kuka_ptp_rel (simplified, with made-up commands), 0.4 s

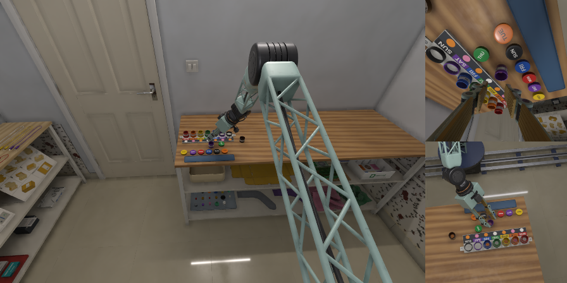R joints 0 64 76 64 30 76, 1101 141 90, 39 44 -81, -76 65 -1, 45. Torso joints 208. Camera 65 205 870, 78 -5 -62, -6 -100 0

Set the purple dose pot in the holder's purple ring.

PTP_REL {A1 -0.12, A2 0.04, A3 1.49, A4 2.40, A5 -0.82, A6 -2.68}
